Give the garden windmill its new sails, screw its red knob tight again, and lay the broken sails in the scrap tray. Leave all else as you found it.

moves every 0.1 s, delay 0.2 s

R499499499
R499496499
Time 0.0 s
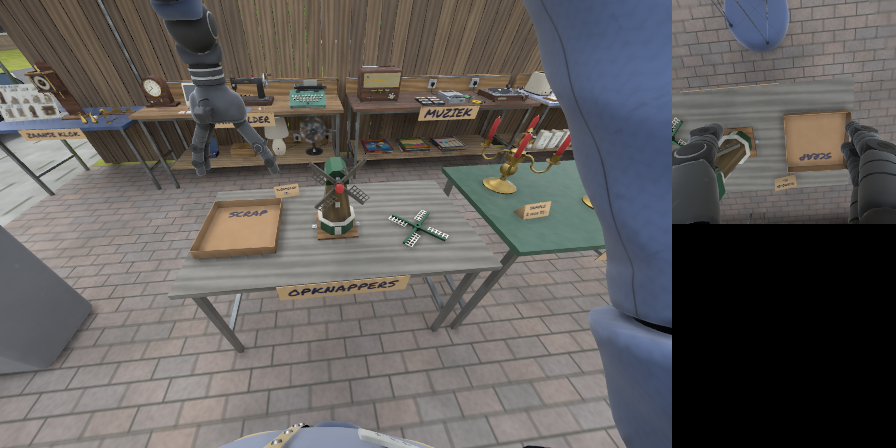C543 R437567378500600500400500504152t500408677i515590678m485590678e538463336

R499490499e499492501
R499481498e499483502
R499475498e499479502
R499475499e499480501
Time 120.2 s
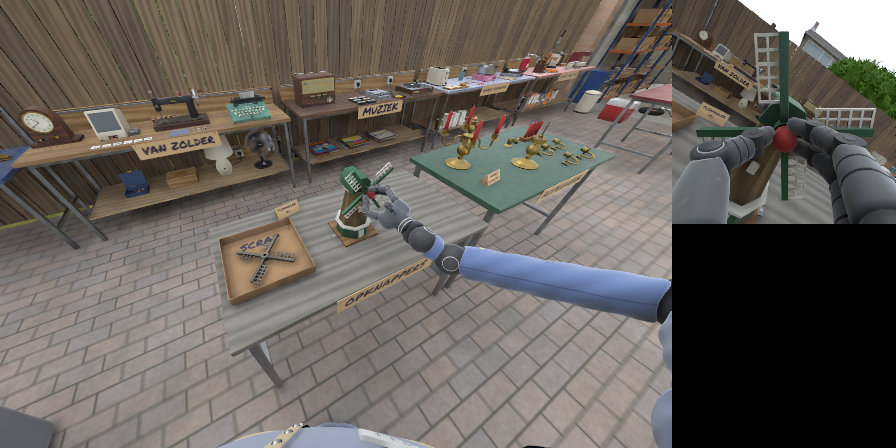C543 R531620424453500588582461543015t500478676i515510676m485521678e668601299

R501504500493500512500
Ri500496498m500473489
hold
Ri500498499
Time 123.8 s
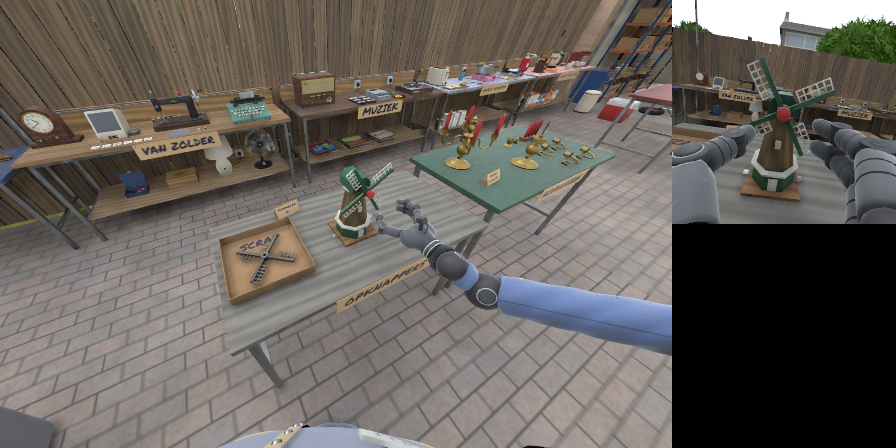C543 R544621400454500589588490546072t500452676i515546678m485546678e680596277

hold
hold
hold
hold
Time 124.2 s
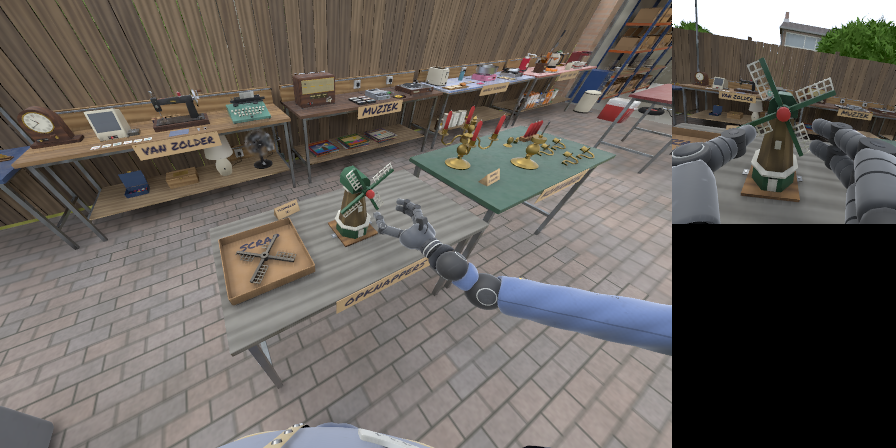C543 R544621400454500589588490546072t500452676i515546678m485546678e680596277

done
